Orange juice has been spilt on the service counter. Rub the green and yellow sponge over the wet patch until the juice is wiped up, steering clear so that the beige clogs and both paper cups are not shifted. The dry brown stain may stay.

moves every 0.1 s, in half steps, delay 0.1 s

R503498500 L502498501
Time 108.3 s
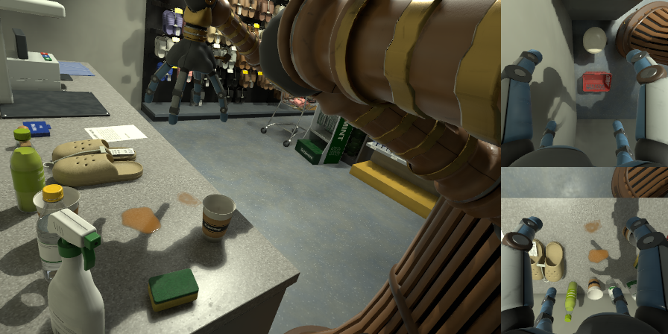C526 R472563453500600500489500401195t500390679i609500679m500609679r391500679e546536513 L539563246500600500511500599195t500610679i610500679m500390679r390500679e524503348

R506504489500498500500t500506500i494500500m500494500r506500500e498492496
R508512473500494500500t500512500i489500500m500489500r511500500e496486492
R514524450500490500500t500511500i489500500m500489500r511500500e496474489
R517534427499486502500t500508500i489500500m500489500r511500500e494456482
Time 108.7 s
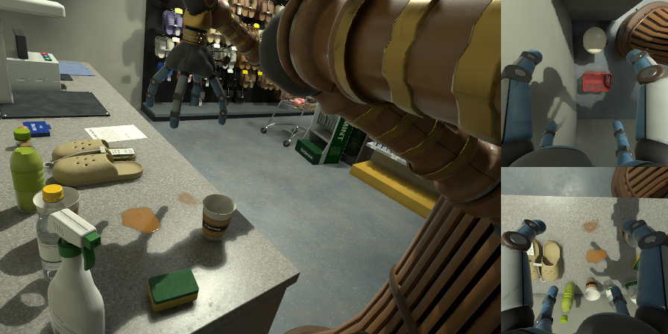C526 R473566449500600500492500400181t500400679i601500679m500601679r399500679e546534513 L539564247500600500511500599195t500610679i610500679m500390679r390500679e524503348

R520538414499484502500t500506500i489500500m500489500r511500500e493446477
R523542411497482500500t500505500i489500500m500489500r511500500e485468465
R523544411497482500500t500506500i489500500m500489500r511500500e477500456
R522548408498482499500t500507500i489500500m500489500r511500500e471524446
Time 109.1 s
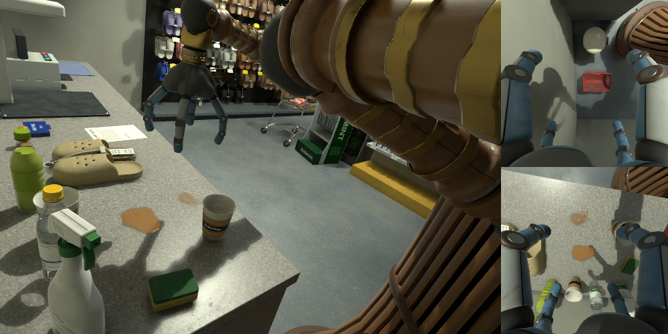C526 R477575429500600501505501400160t500408679i587500679m500587679r413500679e544524508 L539563246500600500511500599195t500610679i610500679m500390679r390500679e524503348

R521546409499482502500t500508500i489500500m500489500r511500500e469532442 L503498502
R521546409499482502500t500508500i489500500m500489500r511500500e474528443
R524546409497482500500t500509500i490500500m500490500r510500500e476526443 L504498501
R523548411497482500500t500509500i496500500m500496500r504500500e476530437
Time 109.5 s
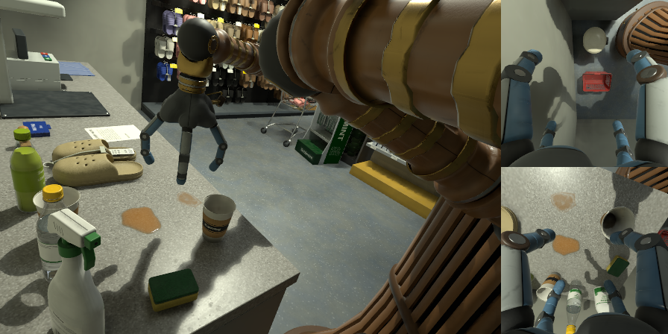C526 R481586409500600500518500402137t500418679i574500679m500574679r426500679e538529497 L539564246500600500511500599195t500610679i610500679m500390679r390500679e524503348

R523546411499482502500t500509500i496500500m500496500r504500500e477532433
R523546411500482500500t500509500e479528427
R521548412500484500500t500501499i492500499m500492499r508500499e484528431
R523546411499484502500t500508498i482500497m500482497r518500497e486530430
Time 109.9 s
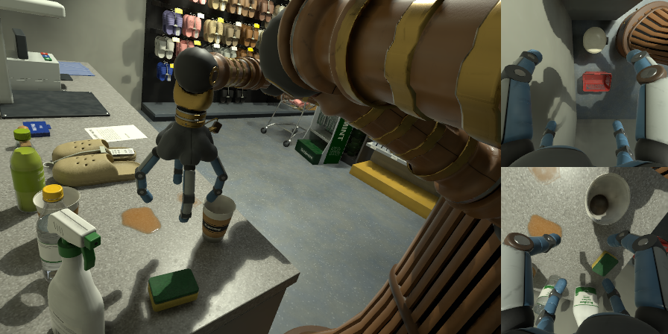C526 R485597388501600501532501405120t500429679i569500679m500569679r431500679e533535482 L540564246500600500511500599195t500610679i610500679m500390679r390500679e524503348

R523546411499484502500t500503500i497500500m500497500r503500500e489526424
R523548413499484502500t500502501i506500501m500506501r494500501e491526424
R520544421499486502500t500498501
R517542437499488502500
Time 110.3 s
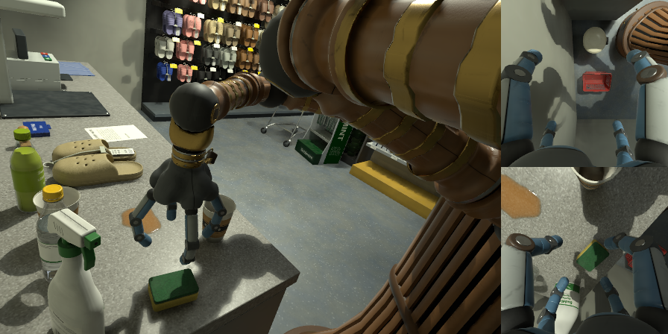C526 R489608368501600501543501410113t500432679i565500679m500565679r435500679e531540466 L539564246500600500511500599195t500610679i610500679m500390679r390500679e524503348

R512538456
R509532476497496500500
R506522492
R503508500
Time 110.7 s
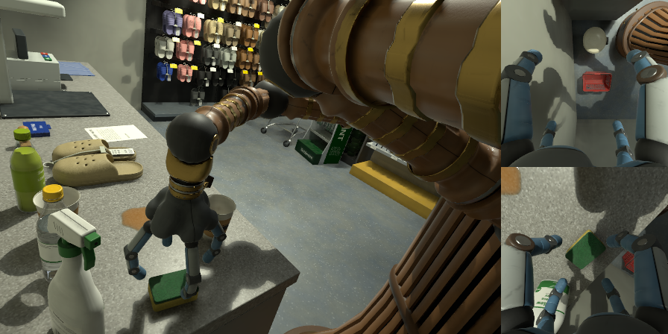C526 R491616359501600500548500412117t500431679i568500679m500568679r432500679e530546456 L539564246500600500511500599195t500610679i610500679m500390679r390500679e524503348

R503498502499500502500
hold
hold
R502498501
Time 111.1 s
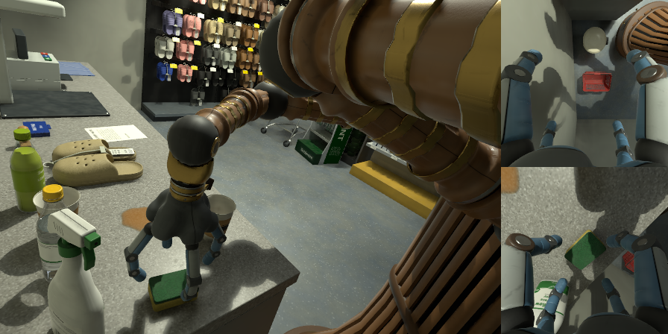C526 R491616359500600500548500412117t500431679i568500679m500568679r432500679e530546456 L540564246500600500511500599195t500610679i610500679m500390679r390500679e524503348

R502502501
R503514502
R505528504e501512498
R505540504e501518496
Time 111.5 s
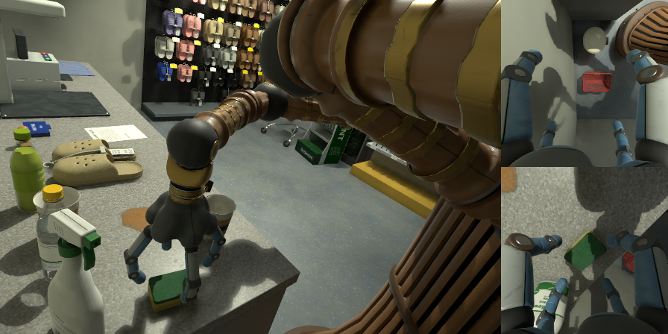C526 R491619359500600500548500412117t500431679i568500679m500568679r432500679e530547456 L539564246500600500511500599195t500610679i610500679m500390679r390500679e524503348

R503544502e502524497
R502542501
R502532501
R504524501
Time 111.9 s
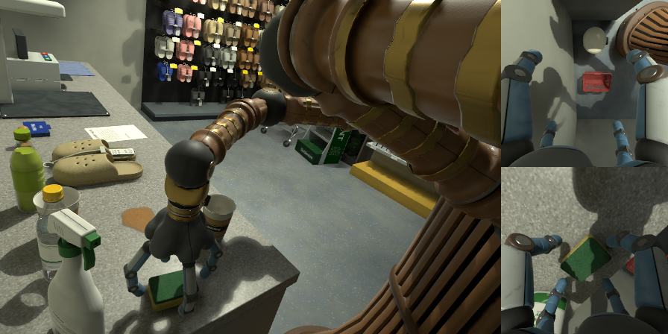C526 R491628359500600500548500412117t500431679i568500679m500568679r432500679e531551456 L539564246500600500511500599195t500610679i610500679m500390679r390500679e524503348

R503516502
hold
hold
hold
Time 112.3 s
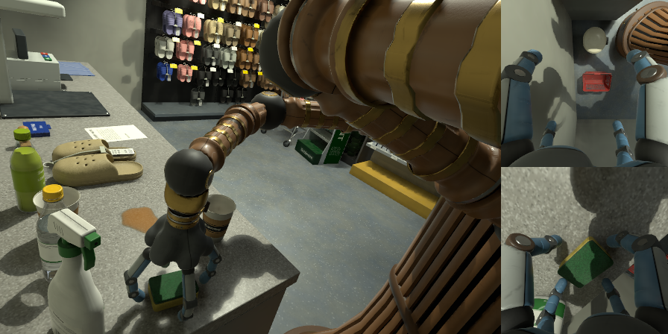C526 R492632359500600500548500412117t500431679i568500679m500568679r432500679e531554456 L539564246500600500511500599195t500610679i610500679m500390679r390500679e524503348

hold
hold
hold
R505496504
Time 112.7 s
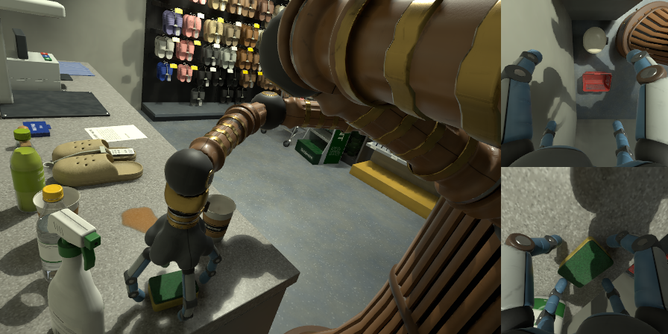C526 R492632359500600500548500412117t500431679i568500679m500568679r432500679e531554456 L539564246500600500511500599195t500610679i610500679m500390679r390500679e524503348

hold
hold
Rt500501500i499500500m500499500r501500500
Rt500506500i494500500m500494500r506500500
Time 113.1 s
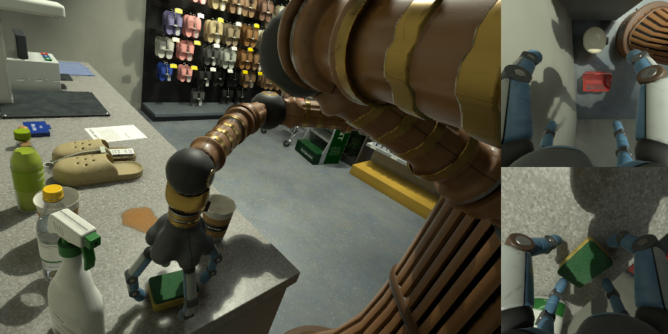C526 R492631360500600500548500412117t500431679i568500679m500568679r432500679e531554457 L539564246500600500511500599195t500610679i610500679m500390679r390500679e524503348

Rt500512500i488500500m500488500r512500500
Rt500512500i488500500m500488500r512500500
Rt500512500i488500500m500488500r512500500
Rt500513500i487500500m500487500r513500500
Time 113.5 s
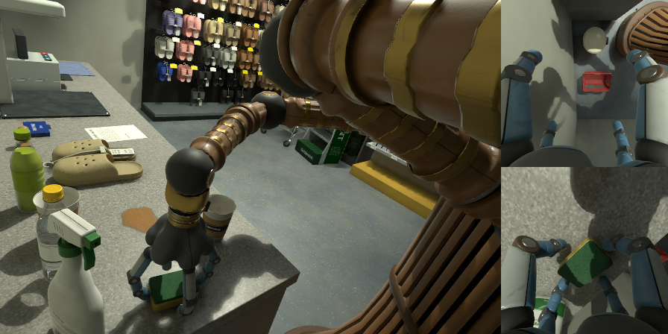C526 R492631360500600500548500412094t500443679i557500679m500557679r443500679e531554457 L539564246500600500511500599195t500610679i610500679m500390679r390500679e524503348

Rt500513500i487500500m500487500r513500500
Rt500513499i486500499m500487499r514500499
Rt500512500i494500499m500487500r503500499
Rt500503499i492500498m500496499r508500498
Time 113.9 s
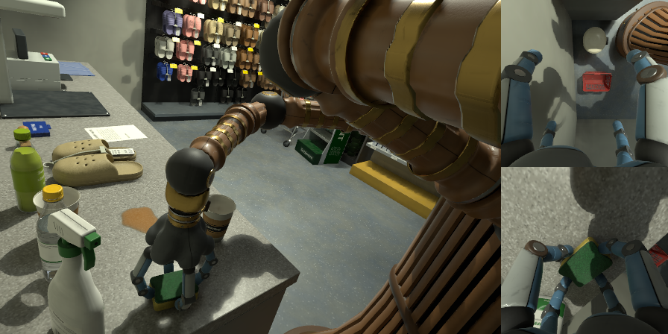C526 R492631360500600500548500412062t500460679i548500680m500542679r452500680e531554457 L539564246500600500511500599195t500610679i610500679m500390679r390500679e524503348

Rt500505498i486500496m500492497r514500496
Rt500506497i484500495m500490496r517500495
Rm500491497r515500496
hold
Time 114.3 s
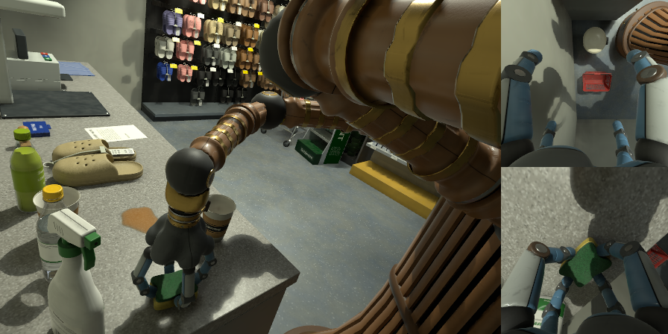C526 R492631360500600500548500412053t500464678i542500679m500537678r457500679e531554457 L539564246500600500511500599195t500610679i610500679m500390679r390500679e524503348

Ri490500497
hold
hold
R498482509
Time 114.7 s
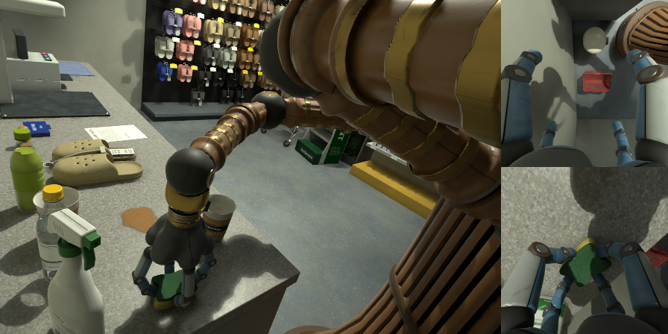C526 R492631360500600500548500412051t500465678i541500678m500536678r459500678e531554457 L539564246500600500511500599195t500610679i610500679m500390679r390500679e524503348

R489466520
R474462543
R460466566e498478537
R449476577
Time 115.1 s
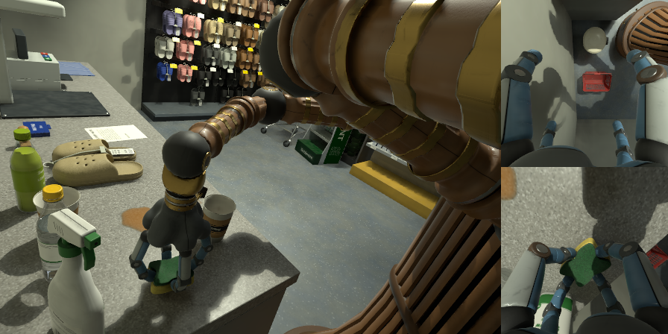C526 R487625366500600500548500412051t500465678i540500678m500535678r460500678e531551460 L539564246500600500511500599195t500610679i610500679m500390679r390500679e524503348

R442486582
R440496582
R438500581e503496531
R445504584
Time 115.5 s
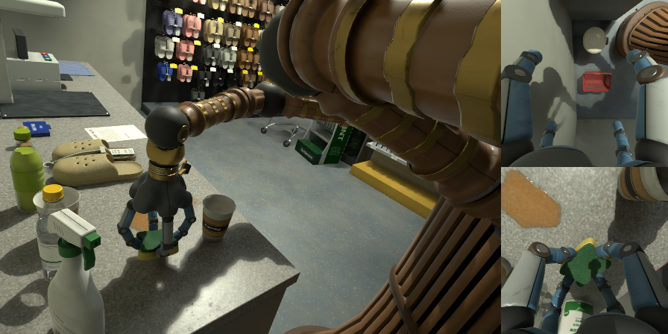C526 R474623384501600499548499412051t500465678i540500678m500535678r460500678e532549471 L539564246500600500511500599195t500610679i610500679m500390679r390500679e524503348

R457510589
R477518584
R493524573e511512544
R501528557
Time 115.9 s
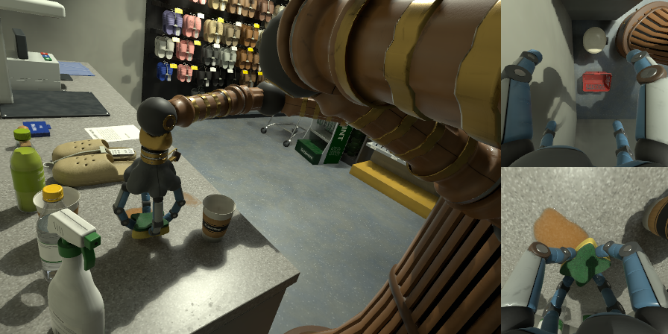C526 R466626402500600499548499412051t500465678i540500678m500535678r460500678e533550481 L539564246500600500511500599195t500610679i610500679m500390679r390500679e524503348

R504530539
R505528522
R505520509
R503512505
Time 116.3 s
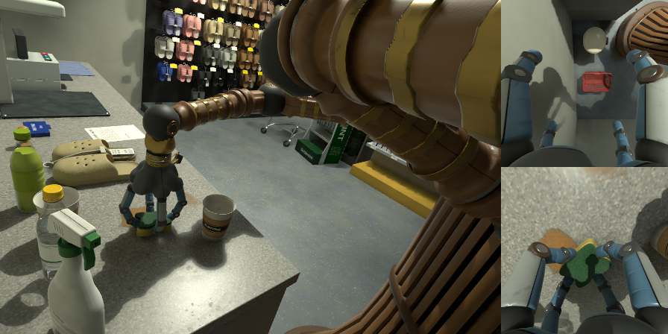C526 R466632409500600499548499412050t500465677i540500678m500535677r460500678e536553488 L540564246500600500511500599195t500610679i610500679m500390679r390500679e524503348

hold
hold
hold
R501506524
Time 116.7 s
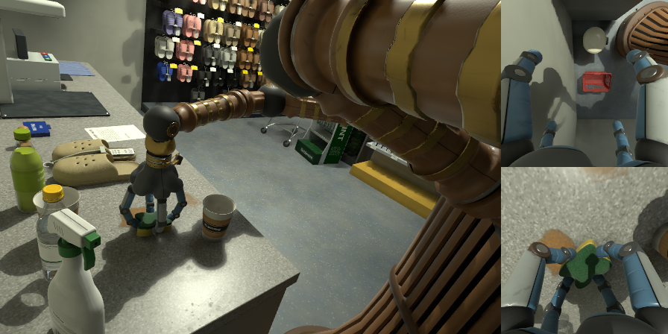C526 R466633409500600500548500412050t500465677i540500678m500535677r460500678e536554488 L540564246500600500511500599195t500610679i610500679m500390679r390500679e524503348

R496506543
R484506559
R473504563e503498512
R460504560e498498499
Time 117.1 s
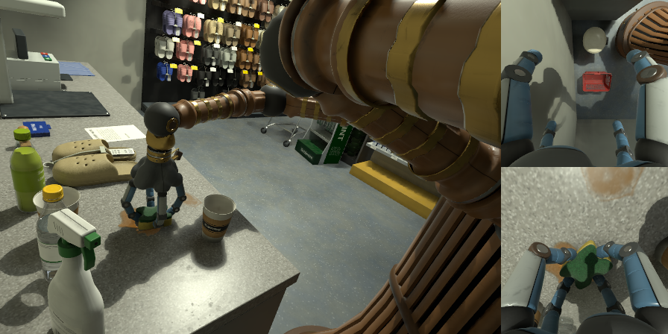C526 R464633418500600499548499412049t500466677i540501678m500535677r460501678e537554492 L540564246500600500511500599195t500610679i610500679m500390679r390500679e524503348

R449504544e493502479
R443506516e486500453
R445504489
R460504463
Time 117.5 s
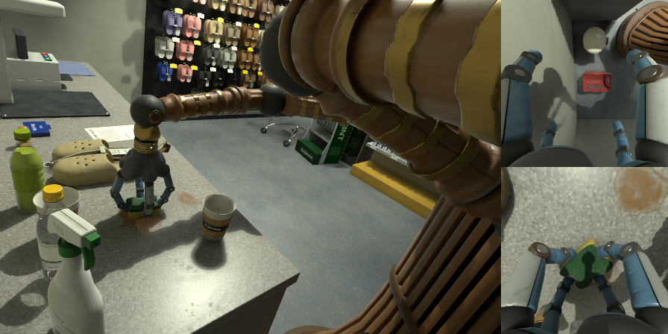C526 R453633425501600499548499412049t500466677i540501678m501535677r461501678e536553489 L540563246500600500511500599195t500610679i610500679m500390679r390500679e524503348

R482504442
R504502434
R524504435 L503498502
R542504441e497504482
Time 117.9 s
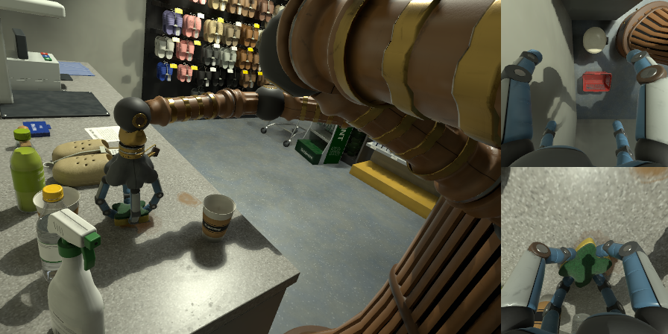C526 R449633413501600500548500412049t500465677i540499678m501534677r461499678e533553477 L539564246500600500511500599195t500610679i610500679m500390679r390500679e524503348

R554504451
R562504473
R565504498e509508540
R553504530e513504554
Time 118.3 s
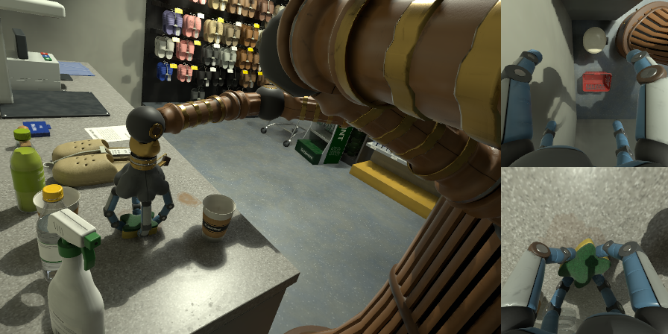C526 R460633405499600500548501412049t500465677i540499678m500534677r460499678e533554478 L539564246500600500511500599195t500610679i610500679m500390679r390500679e524503348

R536504554e515506555 L503496502
R512504566e514506544
R488504567
R467504561
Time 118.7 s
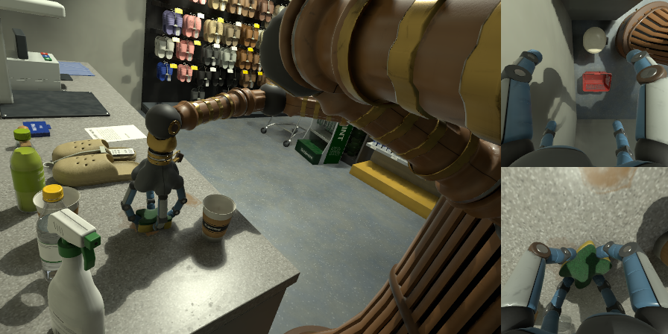C526 R465633415499600500548500412049t500466677i539501678m500535677r460501678e537553491 L540563246500600500511500599195t500610679i610500679m500390679r390500679e524503348

R454504551
R446506526
R446504498
R462504467e482496432
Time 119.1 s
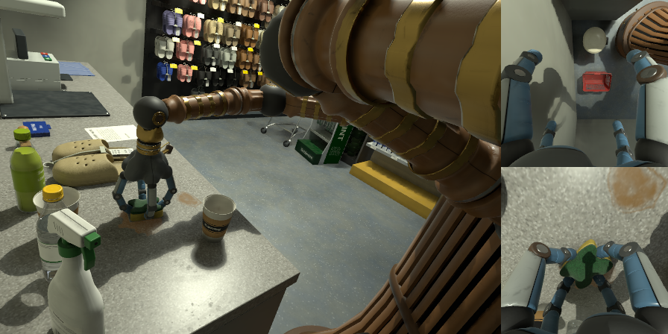C526 R455633423501600499548499412049t500466677i540501678m501535677r461501678e536554490 L540563246500600500511500599195t500610679i610500679m500390679r390500679e524503348

R487504446
R514502437
R535504443 L503498502
R546504465
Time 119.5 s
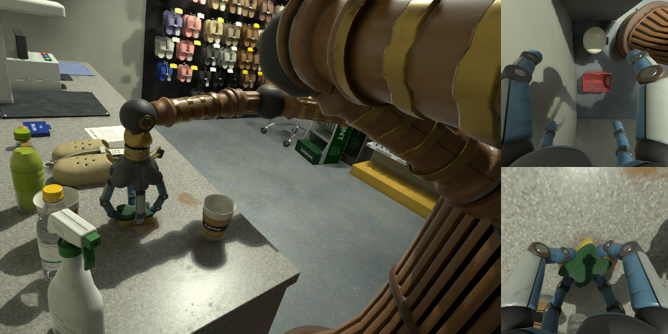C526 R453633413500600500548500412049t500465677i540499678m500534677r461499678e533553480 L539564246500600500511500599195t500610679i610500679m500390679r390500679e524503348

R547504486
R531504497
hold
L502498501
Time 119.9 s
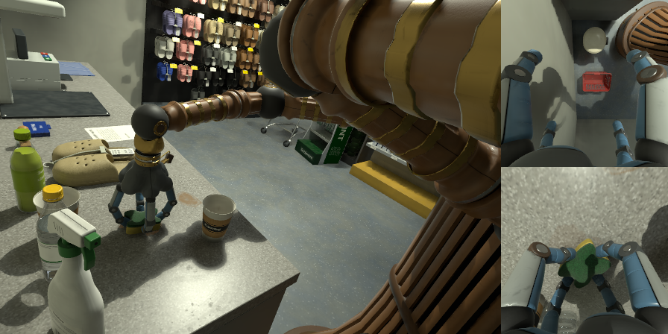C526 R460633409499600500548500412049t500465677i540499678m500534677r460499678e534554483 L540563246500600500511500599195t500610679i610500679m500390679r390500679e524503348

R506504499
R507500498
R511486493e496490489
R514470483e494482485
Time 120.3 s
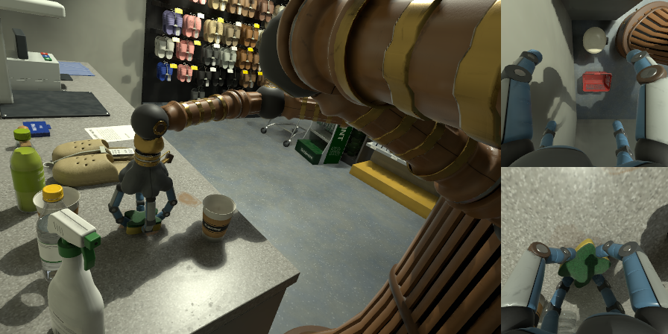C526 R460633409500600500548500412049t500465677i540499678m500534677r460499678e534554483 L539564246500600500511500599195t500610679i610500679m500390679r390500679e524503348

R524458457e491482473
R535456433e490480461
R545462421
R553474414
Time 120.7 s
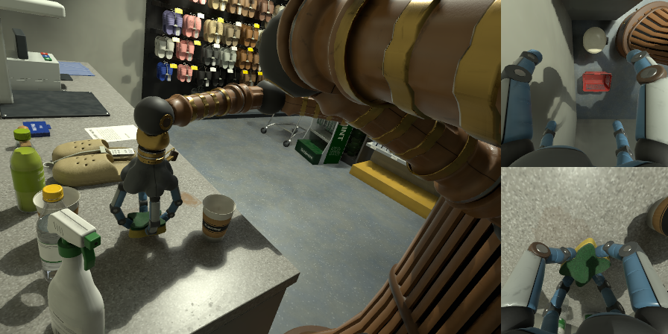C526 R465624398500600500548500412050t500465677i540500678m500534677r460500678e533549479 L539563246500600500511500599195t500610679i610500679m500390679r390500679e524503348

R557486415 L503498502
R562494416e493500448
R564500420e494504449
R563506425e496506451
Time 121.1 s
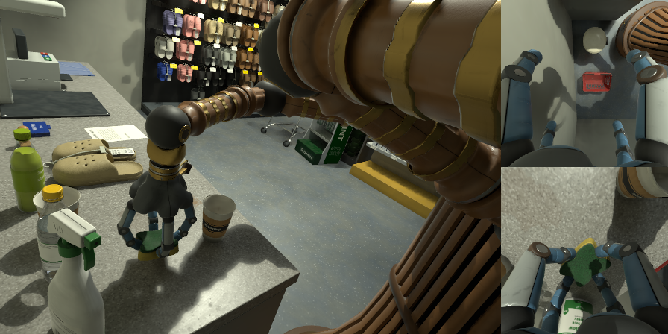C526 R478622378500600500548500412050t500465677i540500678m500534677r460500678e531548470 L539564246500600500511500599195t500610679i610500679m500390679r390500679e524503348

R558516431
R549520439
R537526453
R528528468
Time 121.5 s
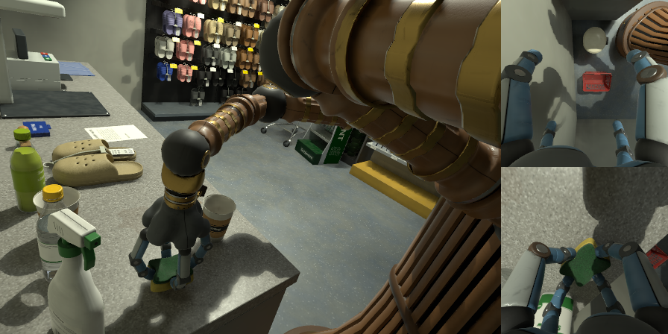C526 R489626363500600500548500412050t500465677i540500678m500534677r460500678e531550460 L540564246500600500511500599195t500610679i610500679m500390679r390500679e524503348

R518526484
R509520495
R503510500
hold
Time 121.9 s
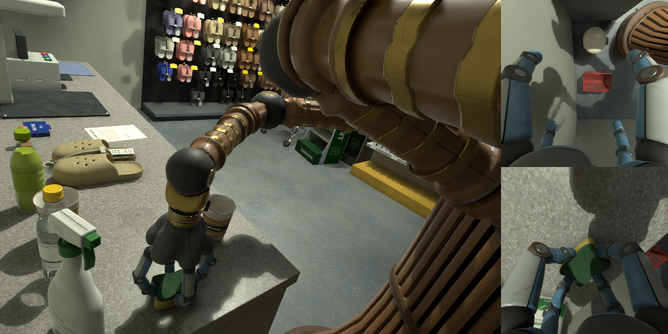C526 R492631360500600500548500412050t500465677i540500678m500534677r460500678e531554457 L539563246500600500511500599195t500610679i610500679m500390679r390500679e524503348

hold
Rt500503499
Rt500494501i501500500m500505501r499500500
Rt500478502i517500501m500522502r483500501
